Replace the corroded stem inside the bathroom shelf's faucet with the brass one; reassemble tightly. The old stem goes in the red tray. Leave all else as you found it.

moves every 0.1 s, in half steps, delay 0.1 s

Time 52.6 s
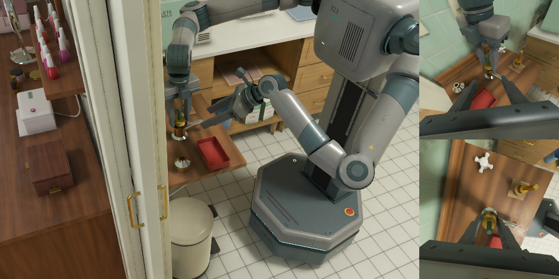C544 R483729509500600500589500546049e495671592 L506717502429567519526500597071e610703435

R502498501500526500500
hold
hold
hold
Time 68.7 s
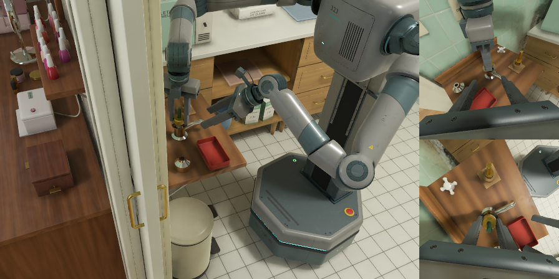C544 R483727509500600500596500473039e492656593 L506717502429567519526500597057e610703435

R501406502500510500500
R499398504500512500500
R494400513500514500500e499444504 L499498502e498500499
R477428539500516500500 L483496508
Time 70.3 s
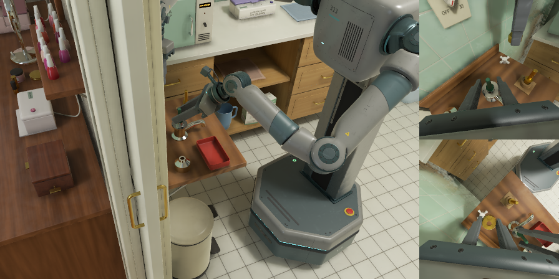C544 R461710540501600500586500449039e491646620 L480722510430568520526500596044e594701448

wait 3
R504498499
hold
hold
L502498501500500500464
hold
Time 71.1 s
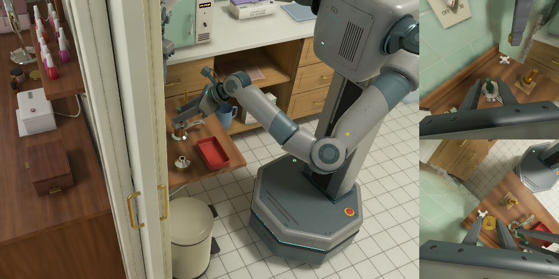C544 R461710540501600500586500449039e491647620 L481722510429568520526500596044e594701448

hold
hold
L504484499
L504460499500500500497
L502430499500500500504
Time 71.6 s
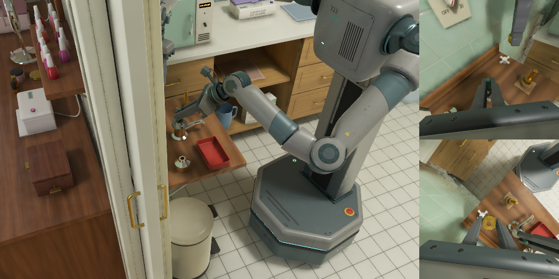C544 R461710540501600500586500449039e491647620 L480722510430568519526500596011e594701448

L502406501
L512408495497504497500
L525428486491512487500
L540464474485520479500
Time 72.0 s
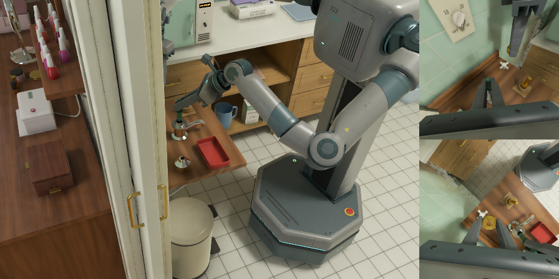C544 R461710540501600500586500449039e491647620 L481709509430569519527500596011e590694447

L549496466481526472500
L554520463479530469500
L554532461479530469500
L556534463479530469500
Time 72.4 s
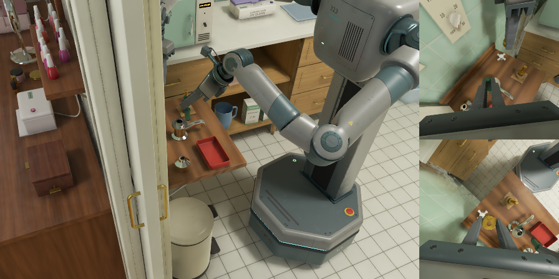C544 R461710540501600500586500449039e491647620 L488706504443580520540505592011e588683442

L554536461477530469500
L556534462478530467500
L555534459478530467500
L555532459477528469500
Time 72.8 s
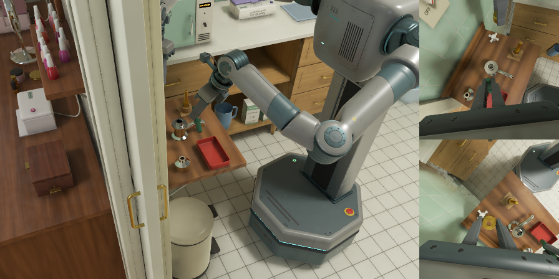C544 R461710540501600500586500449039e491647620 L496713498462591518557507582011e588677439

L555532459477528469500
L555532459477528469500
L555532459477530469500
L550528462481526472500
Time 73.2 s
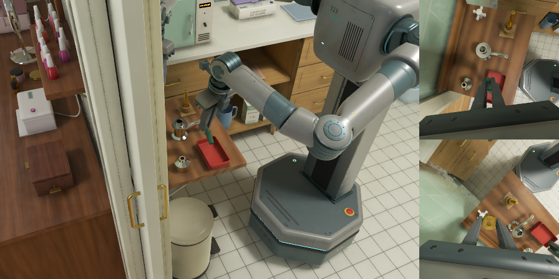C544 R461710540501600500586500449039e491647620 L505719491483598510571505570011e586672439

L544522467484522475500
L532514476488516482500
hold
hold
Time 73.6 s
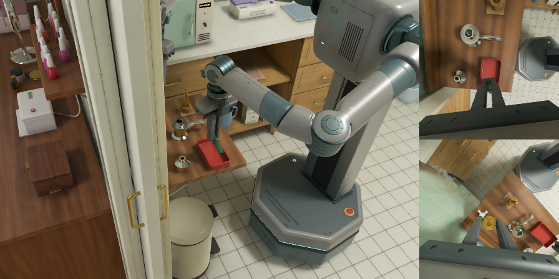C544 R461710540501600500586500449039e491647620 L513724485499600502581500559011e585670439

hold
hold
L502520501
L502542501
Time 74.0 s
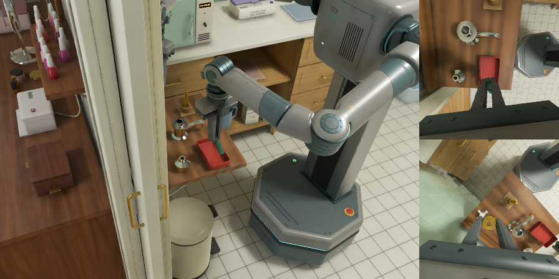C544 R461710540501600500586500449039e491647620 L513724485500600500582500558011e585669440

L502558501498502499500
L499556502
L495548509
L492538514499500502500
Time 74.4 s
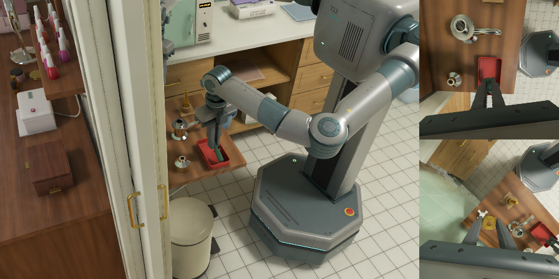C544 R461710540501600500586500449039e491647620 L513733485501600500582500557011e585673441

L491532518
L491536518
L492538514
L494536513
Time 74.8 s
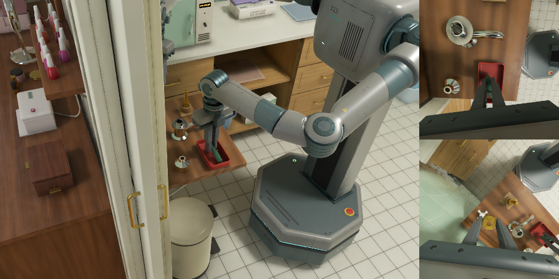C544 R461710540501600500586500449039e491647620 L511739488500600499582501557012e583676444

L498526508
hold
hold
hold
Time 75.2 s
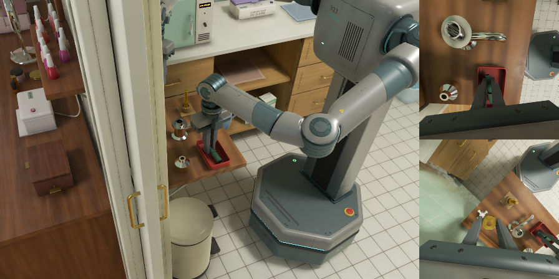C544 R461710540501600500586500449039e491647620 L510743489500600499582500557011e583678446

L502498499500500500500
hold
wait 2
L502498499500500500513
hold
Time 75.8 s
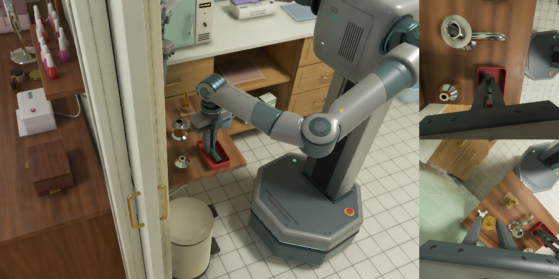C544 R461710540501600500586500449039e491647620 L510743489500600499582500557011e583678446

L504498501
hold
L504496501
L502480501501500502500
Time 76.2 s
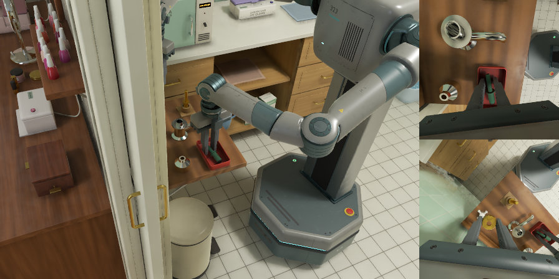C544 R461710540501600500586500449039e491647620 L510743489501600499582500557024e582678446

L502460501503498503500
L500438516506492508500
L496430536510486515500
L492438558514478523500
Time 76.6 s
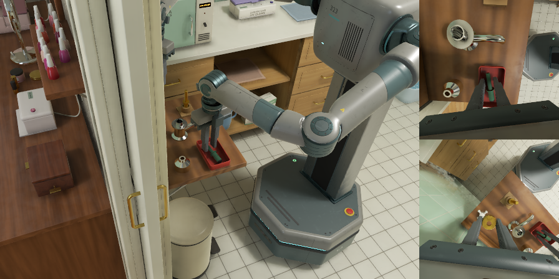C544 R461710540501600500586500449039e491647620 L509738490499600500581501558024e583676445

L490454568518474526500
L488468573519472528500
L486472573519470528500
L486472573519470528500
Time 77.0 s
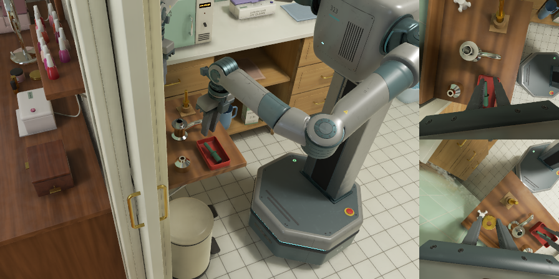C544 R461710540501600500586500449039e491647620 L507729500484598508572506569024e584677443

L486472573519470528500
L488472573519472530500
L486472573519472530500
L487472571519472530500
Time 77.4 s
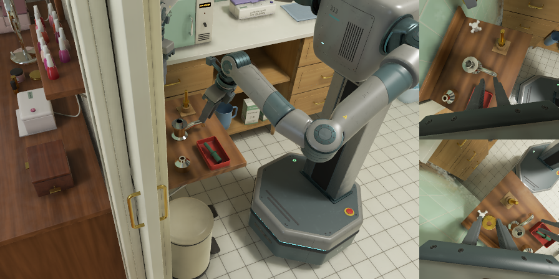C544 R461710540501600500586500449039e491647620 L505725513466593514557508582024e585683445

L487470569519472530500e501550534
L487470569519472530500
L487470569519470528500
L487470569519470528500
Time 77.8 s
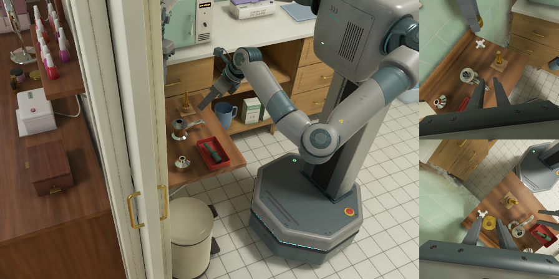C544 R461710540501600500586500449039e491647620 L502720525448584516541508591024e586691450

L488470565519472528500
L492474558516476525500
L494478544513480522500
L498484529
